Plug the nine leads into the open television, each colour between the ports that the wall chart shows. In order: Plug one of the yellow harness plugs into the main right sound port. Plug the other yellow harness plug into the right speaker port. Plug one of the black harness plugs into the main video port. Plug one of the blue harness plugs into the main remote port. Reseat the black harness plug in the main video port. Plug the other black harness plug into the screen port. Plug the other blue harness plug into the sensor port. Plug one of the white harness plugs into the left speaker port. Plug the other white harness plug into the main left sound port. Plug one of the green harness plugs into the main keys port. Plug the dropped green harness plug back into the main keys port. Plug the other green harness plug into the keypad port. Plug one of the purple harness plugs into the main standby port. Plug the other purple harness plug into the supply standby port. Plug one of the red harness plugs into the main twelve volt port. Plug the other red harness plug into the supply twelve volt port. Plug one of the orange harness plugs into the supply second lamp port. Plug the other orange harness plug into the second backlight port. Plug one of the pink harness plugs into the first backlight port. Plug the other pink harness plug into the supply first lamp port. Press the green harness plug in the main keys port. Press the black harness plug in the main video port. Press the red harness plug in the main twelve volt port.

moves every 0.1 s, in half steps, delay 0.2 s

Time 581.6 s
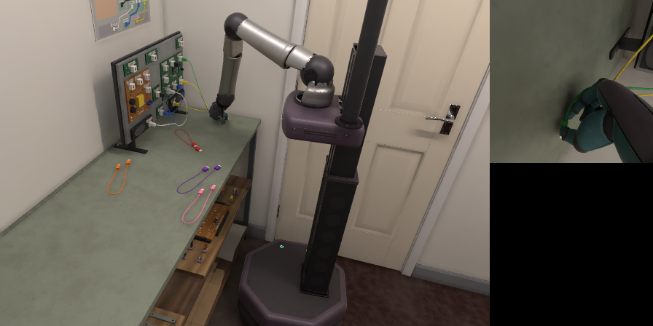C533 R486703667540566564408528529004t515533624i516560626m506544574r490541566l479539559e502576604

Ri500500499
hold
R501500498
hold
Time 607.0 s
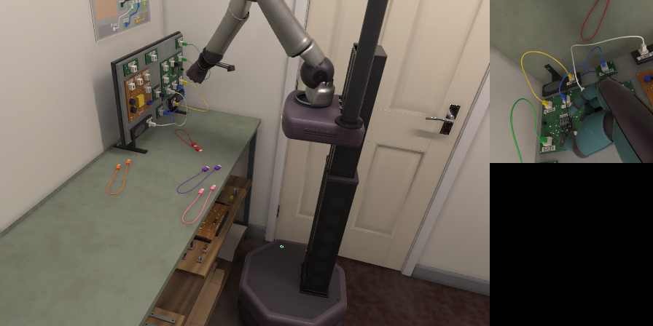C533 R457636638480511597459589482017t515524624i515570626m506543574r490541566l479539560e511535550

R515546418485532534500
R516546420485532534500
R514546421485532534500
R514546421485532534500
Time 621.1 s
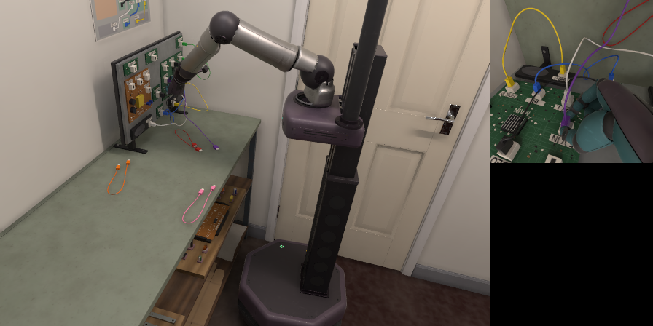C533 R426651645442504581506600499004t516533624i516560626m507545562r490544555l478542550e489566544

Rt500495500i499504500
R502500501t499491500i499508499m500499505r500498504l500498503
Rt499494500m500499504l500499503
R509498495t499497501i499504500m500499508r500498507l500499505
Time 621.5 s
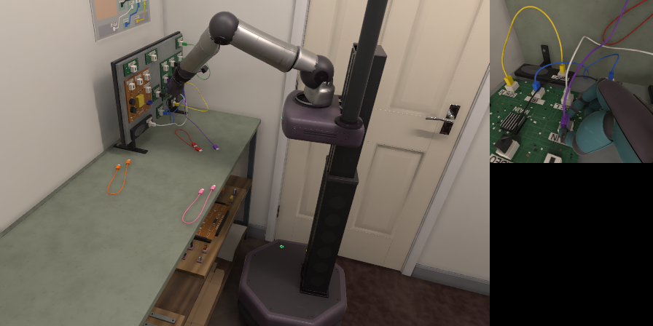C533 R425651645442504581506600499012t516528624i516565626m507544563r490543556l478542551e489567544

R515498487m500500506r500499503l500499503
R528498475i500499500m499500506l501498504
R540498461m500500503r500500502l501498503
R550496450m500500502l501499503
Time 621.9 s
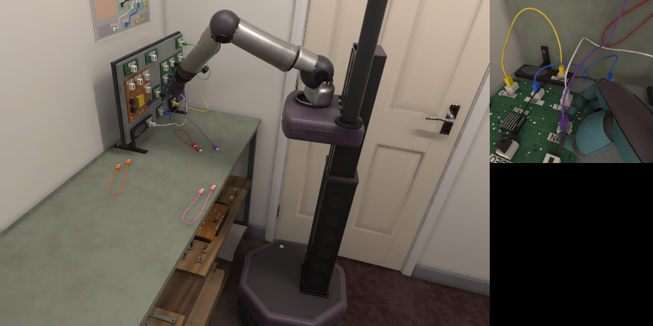C533 R427651643442504581506600499017t515525625i515570626m507543572r490541562l478540556e490563545

R550496445m500500502r500500502
R537496458r500500502l500500502
hold
Rr500500502
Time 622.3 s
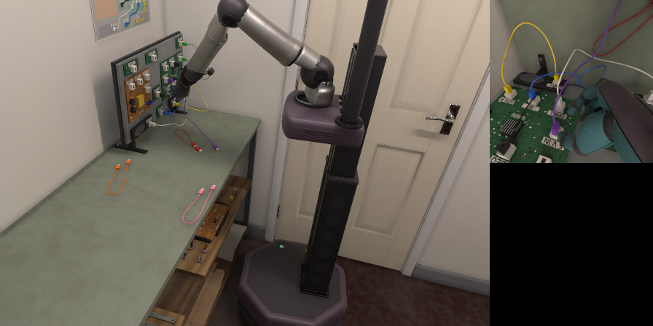C533 R434650636442504581506600499016t515525625i515569625m506543574r490541564l479539559e496553548

Rr500499501
hold
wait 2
R523504485499498496500t500499500i500501500
R542506465500494492500
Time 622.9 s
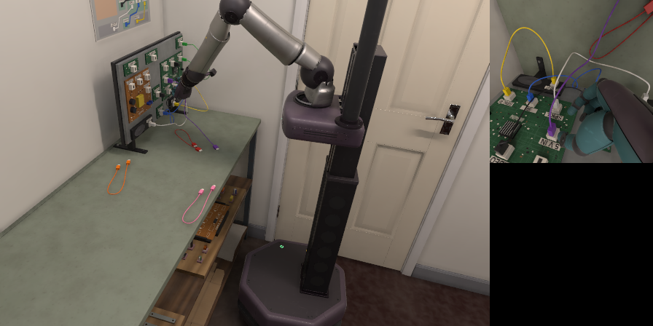C533 R435650634442504581506600499016t515525625i515569625m506543574r490540566l478539560e497552548

R561504440499488482500
R569498423500480471500
R571496416497476463500
R569496415497472461500
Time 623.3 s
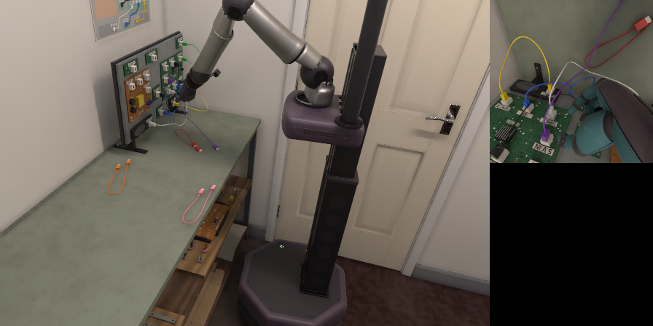C533 R442651627438509578514599499018t515524625i515570625m506543574r490540566l478539560e500547545

R564498420497472461500
R562498427497470461500
R557500433497470461500
R554500436497470461500
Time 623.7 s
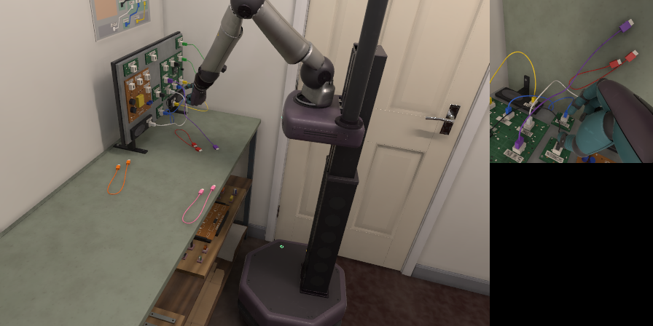C533 R452651612430525567535594502018t515524625i515570625m506543574r490540566l478539560e506545528

R552504443495470462500
R549506446495470462500
R546508453493470462500
R543508456494468464500
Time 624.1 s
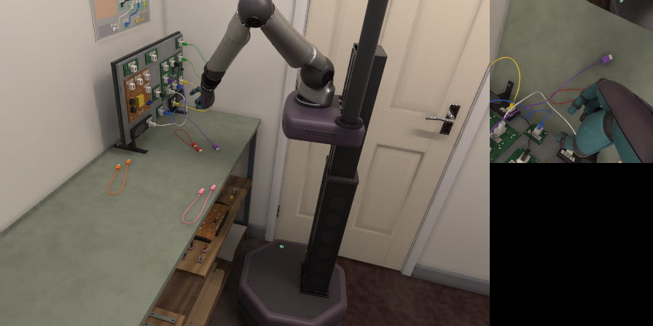C533 R460652602427542553554584507018t515524625i515570625m506543574r490540566l478539560e512546515

R542510460492468465500
R539512463492468465500
R536516468490468466500
R536518473490466466500
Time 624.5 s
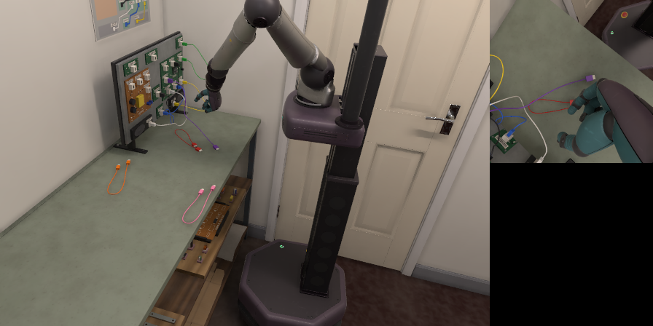C533 R466655594429559538567572515018t515524625i515570625m506543574r490540566l478539560e516545512

R532520476490466466500
R532520482488466466500
R530524487488466466500
R527526492486466467500
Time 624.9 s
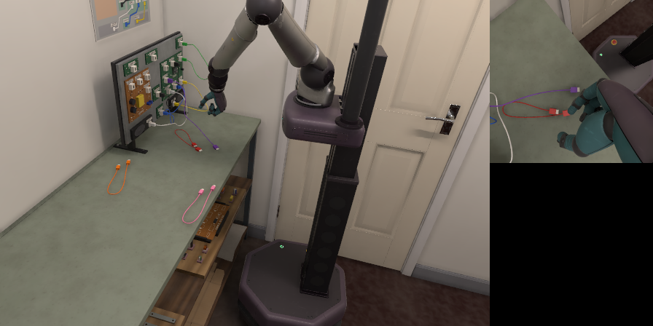C533 R472658589436574521576559525018t515524625i515570625m506543574r490540566l478539560e516543513

R524530495484466467500
R523530499484466467500
R522534504482466468500
R520536511483466470500
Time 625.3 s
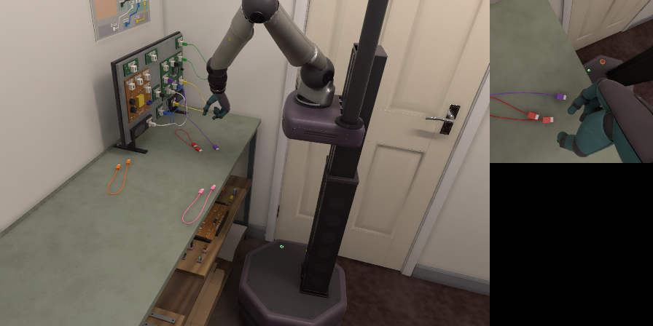C533 R476664587448586504581547535018t515524625i515570625m506543574r490540566l478539560e512544519

R517540516481466470500
R515544521479468471500
R514548525479468471500
R512550532477468471500e442556551
